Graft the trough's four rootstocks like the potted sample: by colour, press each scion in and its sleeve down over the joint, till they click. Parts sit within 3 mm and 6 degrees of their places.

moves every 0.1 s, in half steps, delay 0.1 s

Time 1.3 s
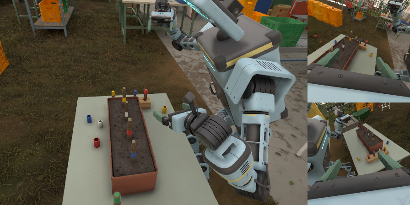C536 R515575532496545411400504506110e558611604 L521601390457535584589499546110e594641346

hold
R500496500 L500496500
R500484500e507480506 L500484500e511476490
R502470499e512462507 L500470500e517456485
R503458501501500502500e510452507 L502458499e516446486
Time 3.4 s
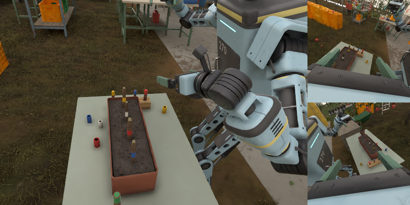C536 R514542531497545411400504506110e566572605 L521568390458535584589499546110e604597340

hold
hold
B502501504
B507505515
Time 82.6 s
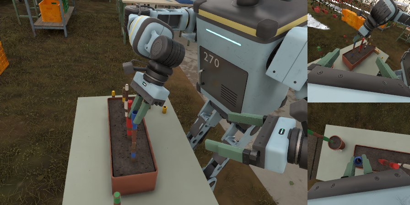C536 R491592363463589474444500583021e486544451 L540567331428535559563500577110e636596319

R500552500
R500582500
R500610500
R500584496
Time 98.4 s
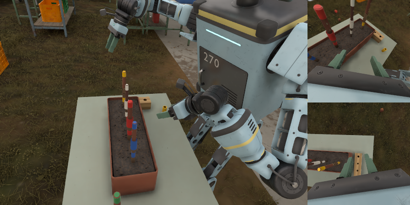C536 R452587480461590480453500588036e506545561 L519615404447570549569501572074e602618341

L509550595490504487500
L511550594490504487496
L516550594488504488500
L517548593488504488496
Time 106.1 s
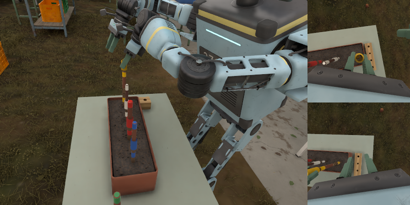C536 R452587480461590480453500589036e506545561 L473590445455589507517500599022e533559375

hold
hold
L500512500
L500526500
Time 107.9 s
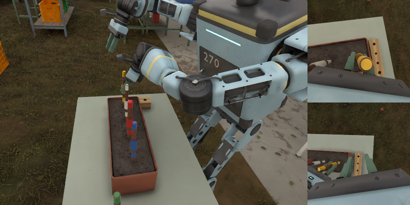C536 R452587480461590480453500589036e506545561 L473620445455589507517500599022e536574375

L500514500
L500516500
L500522500
L500526500
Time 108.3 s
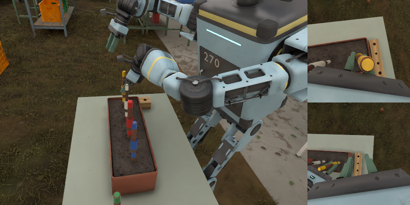C536 R453587480461590480453499588036e506545561 L473621445454588508517500599022e537575374

L498526501
L498526501
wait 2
L498516501
L498506501501500497518
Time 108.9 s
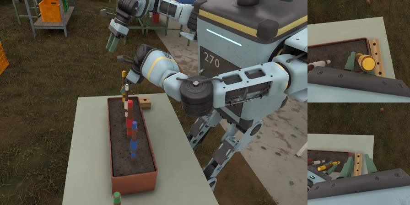C536 R453587480461590480453499588036e506545561 L473621445454588508517500599022e537575374

L498504501
hold
hold
hold
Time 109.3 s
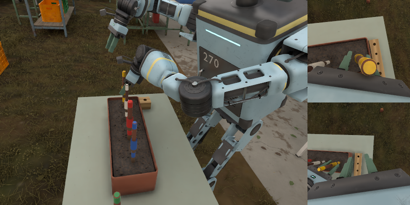C536 R452587480461590480453500588036e506545562 L472622445454589508517500599040e537575374

hold
hold
L506490499
L514476498
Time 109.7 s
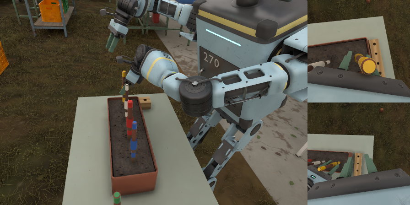C536 R452587480461590480453500589036e506545561 L473621445455589508517500599040e537575374

L524454495
L535436495499500498500
L551426496497500493500
L564426499495500485500
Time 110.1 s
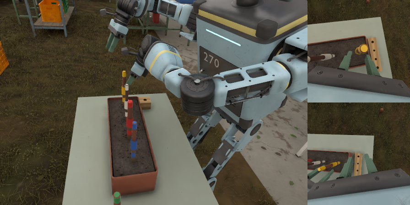C536 R452587480461590480453500588036e506545561 L481608444456590508517500599040e536569370

L567432502496500482500
L563444503497500484500e492464502
L547460502e494464496
L529476502e496472495
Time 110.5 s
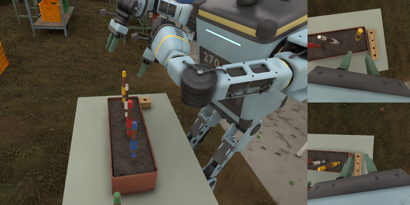C536 R452587480461590480453500589036e506545561 L494595445465594506517500599040e534562370

L513490500e496484497
L503500501499500498500
hold
L500500500
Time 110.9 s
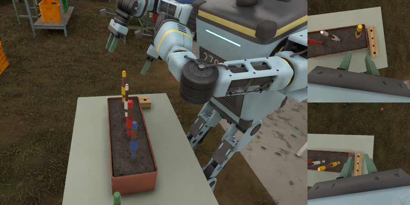C536 R452587480461590480453500588036e506546561 L496594445466594505517500599040e534560370

hold
hold
hold
hold
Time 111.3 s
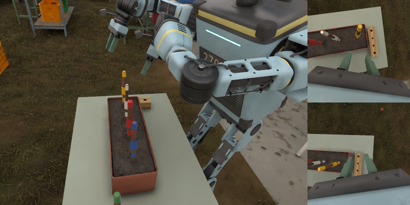C536 R452587480461590480453500588036e506546561 L496594445466594505517500599040e534560369

hold
hold
hold
hold
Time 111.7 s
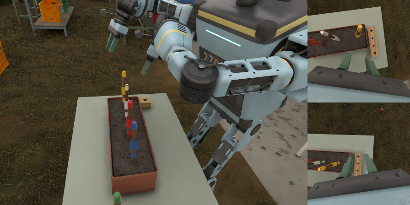C536 R452587480461590480453500589036e506546561 L496594445466594505517500599040e534560369

done
